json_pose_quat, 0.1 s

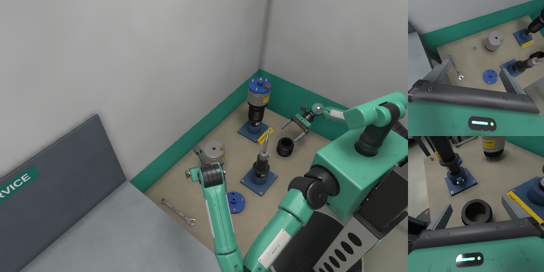R 502 -166 769, 6 88 -48, 100 -9 -3, 110. L 391 510 1107, 64 -20 -74, -31 -95 0, 110. Base. Camera -193 844 2091, 56 -34 -76, -55 -83 -4
{"right": {"position": [0.502, -0.166, 0.769], "rotation": [0.355, -0.639, -0.575, -0.366], "gripper": 0.110}, "left": {"position": [0.391, 0.510, 1.107], "rotation": [0.055, 0.922, -0.145, 0.355], "gripper": 0.110}, "base": [0.000, 0.000, 0.000]}

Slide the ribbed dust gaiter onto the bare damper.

{"right": {"position": [0.500, -0.179, 0.749], "rotation": [0.340, -0.643, -0.576, -0.373]}, "left": {"position": [0.392, 0.510, 1.107]}}
